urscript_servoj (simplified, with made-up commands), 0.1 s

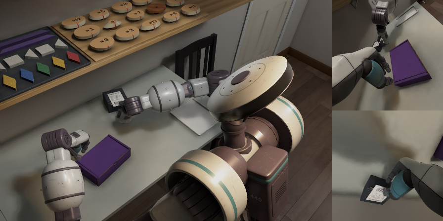R joints 86 36 -86 97 28 -72 -79, 827 -159 874, 90 -36 -25, -15 29 -94, 9, tips 22 37 153, 23 79 154, 9 54 93. L joints 48 39 -17 109 69 -83 -41, 672 222 948, 17 2 -99, -32 95 -4, 18, tips 21 -39 153, 30 -77 155, 6 -77 155. Torso joints 492. Base. Camera -151 662 2087, 45 -56 -69, -73 -67 7
right: servoj([1.4935, 0.6283, -1.5039, 1.7011, 0.4884, -1.2634, -1.3731])
right: rq_move(236)
right: set_thumb([0.022, 0.037, 0.153])
right: set_index([0.023, 0.079, 0.154])
right: set_middle([0.009, 0.054, 0.093])
left: servoj([0.8385, 0.6810, -0.3018, 1.9094, 1.2048, -1.4468, -0.7230])
left: rq_move(216)
left: set_thumb([0.021, -0.039, 0.153])
left: set_index([0.030, -0.077, 0.155])
left: set_middle([0.006, -0.077, 0.155])
set_torso([0.492])
set_base([0.000, 0.000, 0.0000])

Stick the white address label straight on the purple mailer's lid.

right: servoj([1.4994, 0.6235, -1.4983, 1.6653, 0.5009, -1.2376, -1.3977])
right: rq_move(239)
right: set_thumb([0.022, 0.038, 0.153])
right: set_index([0.023, 0.078, 0.155])
right: set_middle([0.009, 0.054, 0.092])
left: rq_move(217)
set_base([0.000, 0.000, -0.0001])
